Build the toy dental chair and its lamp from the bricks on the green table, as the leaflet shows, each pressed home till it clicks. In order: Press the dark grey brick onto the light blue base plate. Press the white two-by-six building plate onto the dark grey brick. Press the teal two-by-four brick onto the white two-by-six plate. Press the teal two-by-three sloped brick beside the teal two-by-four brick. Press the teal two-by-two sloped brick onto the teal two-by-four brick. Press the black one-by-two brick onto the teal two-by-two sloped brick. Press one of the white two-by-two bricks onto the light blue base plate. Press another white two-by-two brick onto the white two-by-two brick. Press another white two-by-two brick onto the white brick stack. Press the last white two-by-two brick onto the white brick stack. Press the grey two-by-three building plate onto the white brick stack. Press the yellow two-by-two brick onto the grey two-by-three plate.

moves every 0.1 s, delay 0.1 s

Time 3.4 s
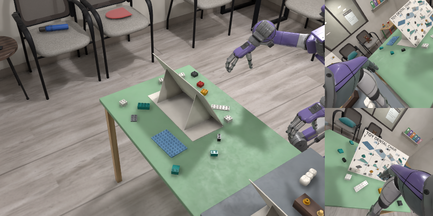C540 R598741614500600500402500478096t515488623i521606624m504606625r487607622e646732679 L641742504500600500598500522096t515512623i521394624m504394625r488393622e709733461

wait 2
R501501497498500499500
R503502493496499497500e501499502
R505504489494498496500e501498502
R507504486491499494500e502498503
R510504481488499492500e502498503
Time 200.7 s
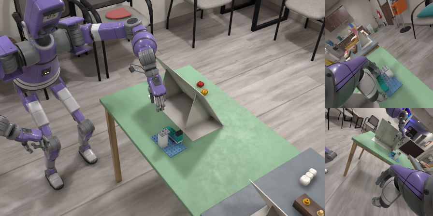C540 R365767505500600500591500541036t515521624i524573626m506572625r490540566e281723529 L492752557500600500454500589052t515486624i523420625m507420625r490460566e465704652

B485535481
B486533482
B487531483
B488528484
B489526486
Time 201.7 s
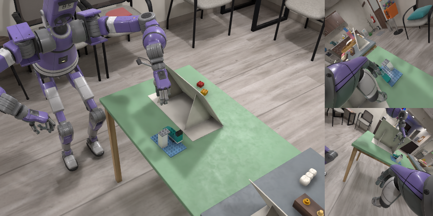C540 R365767532500600500596500530036t515521624i524573626m506572625r490540566e284723566 L497752569500600500464500593052t515486624i523420625m507420625r490460566e482704666

hold
hold
hold
hold
hold
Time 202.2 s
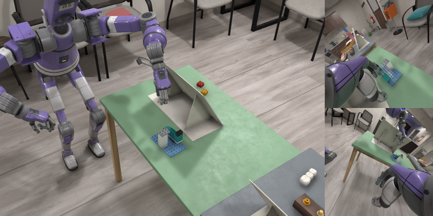C540 R365767533500600500596500529036t515521624i524573626m506572625r490540566e285723567 L497752569500600500465500594052t515486624i523420625m507420625r490460566e482704667

L500490500
L500477500500499500500
L500463500500497500500
L500454500500496500500
L501448501500495500500e492475495
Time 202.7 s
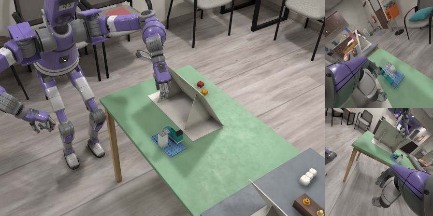C540 R365767533500600500596500529036t515521624i524573626m506572625r490540566e285723567 L497740569500600500462501593052t515486624i523420625m507420625r490460566e482701666

L503449504500495500500
L513459514500495500500
L524471524501495500500
L532484533501494500500
L535495536500494500500
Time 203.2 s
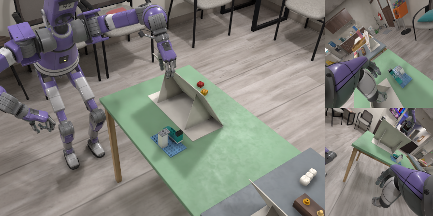C540 R365767533500600500596500529036t515521624i524573626m506572625r490540566e285723567 L505718577500600500453500588052t515486624i523420625m507420625r490460566e479692668

L536500537500495500500
L537501538500495500500
L537500538500495500500
L537500537500494500500e504511516
L536500537501494500500
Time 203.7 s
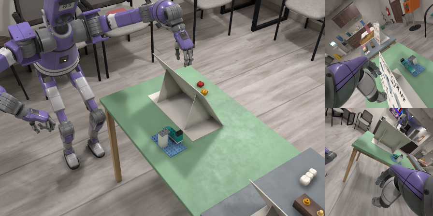C540 R365767533500600500596500529036t515521624i524573626m506572625r490540566e285723567 L525717598500600499444500583052t515486624i523420625m507420625r490460566e482696680

L537501538501495499500
L535500537500495499500
L536500537500494500500
L537501538500494500500
L535504536501495500500
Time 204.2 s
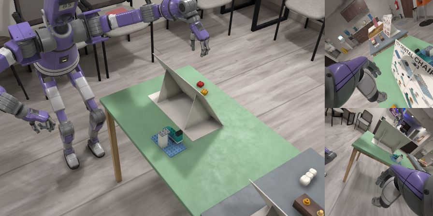C540 R365767533500600500596500529036t515521624i524573626m506572625r490540566e285723567 L546717619500600499436500577052t515486624i523420625m507420625r490460566e483699686

L530516531501495500500
L524531524500494499500
L514542514500494499500e503517519
L505549505500495500500e501519522
L500551500500495500500
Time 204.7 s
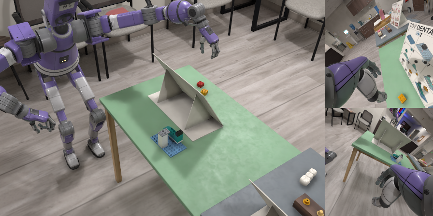C540 R365767533500600500596500529036t515521624i524573626m506572625r490540566e285723567 L558733632500600500428500569052t515486624i523420625m507420625r490460566e484704690

L500553500500494500500
L500554500500494500500
L500552500500495500500
L500551500499495500500
L500550501499495499500
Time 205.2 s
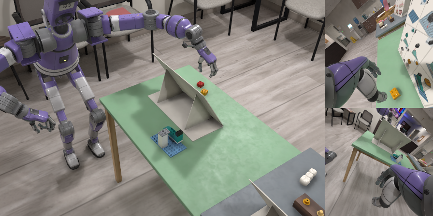C540 R365767533500600500596500529036t515521624i524573626m506572625r490540566e285723567 L558762632500600500421499562052t515486624i523420625m507420625r490460566e485714697

L500546500500495499500e501509498
L500539500500496500500
L500527499
L500518500500499500500
L500510500
